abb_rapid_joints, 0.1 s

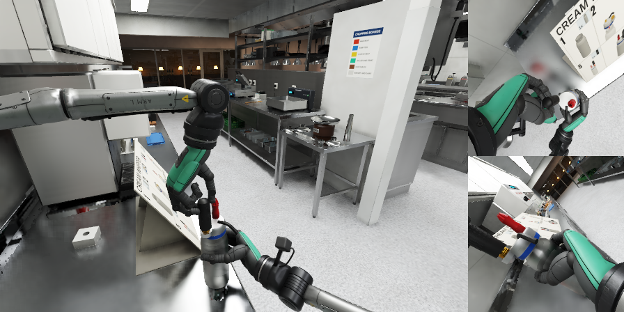R joints 64 13 -94 70 -134 -18 -72, 493 218 115, -27 96 -3, 96 27 0, 51, tips 15 10 124, 21 76 125, 4 75 124, -13 78 122, -27 89 109. L joints 125 44 -112 97 -69 104 -9, 460 208 265, 20 -32 -93, 51 -77 38, 22, tips 16 -29 124, 23 -65 124, 6 -66 125, -10 -40 61, -21 -40 55. Torso joints 340. Base. Camera 108 27 534, 88 28 -39, 29 -96 -1
T_ROB_R: MoveAbsJ [63.7,12.6,-94.1,69.7,-134.1,-18.4,-71.9], vmax, fine, tool0;
T_ROB_R: g_MoveTo 50.5;
T_ROB_R: Set_thumb [15.0,9.9,124.0];
T_ROB_R: Set_index [20.9,75.6,125.3];
T_ROB_R: Set_middle [4.2,75.3,124.4];
T_ROB_R: Set_ring [-12.9,77.9,121.6];
T_ROB_R: Set_little [-27.4,88.8,109.3];
T_ROB_L: MoveAbsJ [124.9,44.4,-111.7,96.6,-69.3,104.1,-9.2], vmax, fine, tool0;
T_ROB_L: g_MoveTo 21.8;
T_ROB_L: Set_thumb [16.3,-28.7,123.6];
T_ROB_L: Set_index [23.1,-64.9,124.2];
T_ROB_L: Set_middle [5.9,-65.9,124.9];
T_ROB_L: Set_ring [-9.8,-39.9,61.1];
T_ROB_L: Set_little [-20.8,-39.9,55.3];
Set_torso [339.8];
Set_base [0.0,0.0,0.0];

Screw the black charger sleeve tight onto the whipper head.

T_ROB_R: MoveAbsJ [63.8,12.5,-94.2,69.7,-134.0,-18.3,-71.8], vmax, fine, tool0;
T_ROB_R: g_MoveTo 35.8;
T_ROB_R: Set_thumb [15.8,24.7,123.0];
T_ROB_R: Set_index [20.4,69.6,123.9];
T_ROB_R: Set_middle [3.5,68.3,122.8];
T_ROB_R: Set_ring [-11.9,74.9,120.6];
T_ROB_R: Set_little [-27.6,89.9,109.3];
T_ROB_L: MoveAbsJ [125.0,46.4,-111.0,99.6,-75.8,102.4,-34.5], vmax, fine, tool0;
T_ROB_L: g_MoveTo 6.8;
T_ROB_L: Set_thumb [16.3,-45.4,118.7];
T_ROB_L: Set_index [23.0,-57.9,123.3];
T_ROB_L: Set_middle [5.9,-56.7,121.1];
T_ROB_L: Set_ring [-9.8,-39.9,58.1];
T_ROB_L: Set_little [-20.9,-39.9,53.3];
